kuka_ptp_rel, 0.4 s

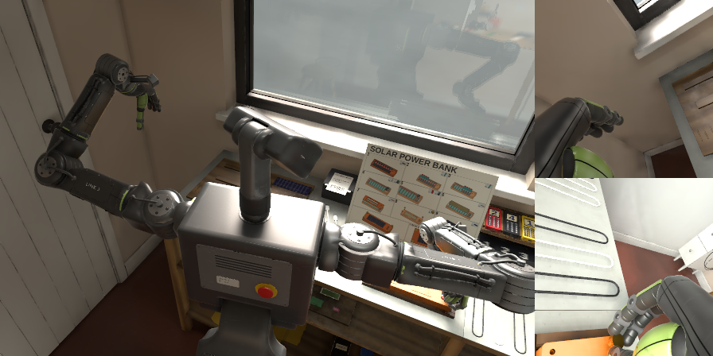R joints 88 94 -113 116 66 -104 163, 222 -530 50, -2 -3 -100, -72 -69 4, 6, tips 14 36 124, 24 59 126, 6 57 125, -10 43 56, -22 42 51. L joints 113 83 -71 102 90 -96 18, 402 445 395, 0 0 -100, -100 0 0, 96, tips 15 12 123, 21 -106 124, 4 -106 125, -13 -107 122, -28 -104 102. Torso joints 389. Base. Camera -556 -154 1006, 77 17 -62, 24 -97 3

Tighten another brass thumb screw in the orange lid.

R: PTP_REL {A1 -0.03, A2 0.22, A3 0.18, A4 0.02, A5 -0.11, A6 -0.14, A7 -0.37}
R: GRIP(5.4)
R: SET_thumb({thumb_x -2.7, thumb_y -11.8, thumb_z 3.8})
R: SET_index({index_x 1.8, index_y 8.7, index_z 2.4})
R: SET_middle({middle_x 0.0, middle_y 5.1, middle_z 1.8})
